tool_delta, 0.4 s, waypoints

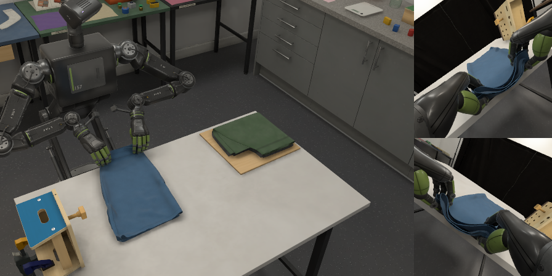R -373 1293 1470, 37 91 -16, 64 -38 -67, 3, tips 16 42 122, 21 59 125, 4 60 124, -13 58 122, -28 59 109. L -258 1293 1547, -3 92 -38, -30 35 89, 1, tips 17 -45 121, 22 -61 126, 4 -60 125, -13 -56 122, -28 -58 110. Base. Camera 1315, 3 62 79, 100 -5 0

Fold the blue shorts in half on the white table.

R500500499500500500497t502519491i500487496m500494498r500497500l501499500 L501499499500500500499t501479489i498519493m500507497r500501500l500500500 B500500500
